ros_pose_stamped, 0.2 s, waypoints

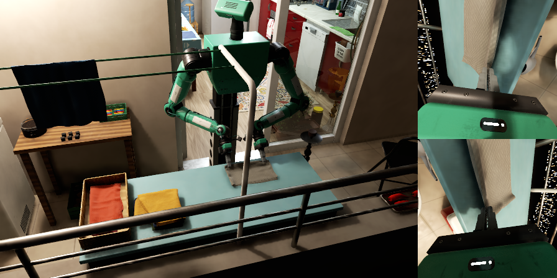R 348 -106 825, 73 0 -69, 69 -1 73, 3. L 350 109 824, 73 0 -68, -68 2 -73, 4. Base. Camera 1685 -582 2013, -79 21 -58, 25 97 1
right_pose: {position: {x: 0.3475, y: -0.1055, z: 0.8250}, orientation: {x: 0.653, y: 0.646, z: 0.280, w: 0.280}}
right_gripper: {position: 0.0033}
left_pose: {position: {x: 0.3502, y: 0.1094, z: 0.8240}, orientation: {x: -0.642, y: 0.654, z: -0.281, w: 0.283}}
left_gripper: {position: 0.0035}
base: {forward: 0.0000, left: 0.0000, turn_left: 0.000}

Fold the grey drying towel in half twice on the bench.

right_pose: {position: {x: 0.3472, y: -0.1057, z: 0.8252}, orientation: {x: 0.653, y: 0.646, z: 0.280, w: 0.280}}
right_gripper: {position: 0.0153}
left_pose: {position: {x: 0.3498, y: 0.1095, z: 0.8244}, orientation: {x: -0.642, y: 0.654, z: -0.280, w: 0.283}}
left_gripper: {position: 0.0145}
base: {forward: 0.0002, left: 0.0001, turn_left: 0.000}
